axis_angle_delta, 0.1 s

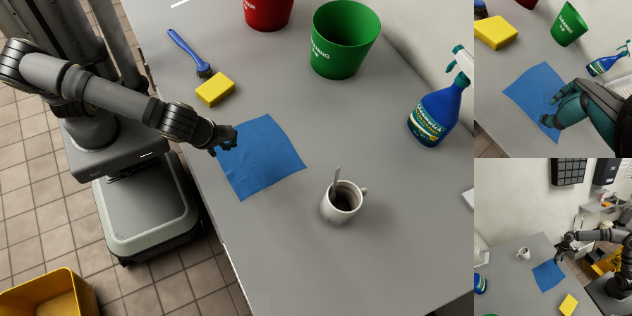R 364 296 87, 1 -11 -99, -11 99 -11, 15, tips 13 20 105, 12 59 105, 5 37 62. Camera 784 173 842, -45 17 -88, 40 92 -2

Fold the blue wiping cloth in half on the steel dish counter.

position: 0.7 -0.2 -5.2; rotation: 0.00 -0.08 -1.00 0.8; gripper: 1.5; thumb: 0.0 0.0 0.0; index: 0.0 0.0 0.0; middle: 0.0 0.0 0.0
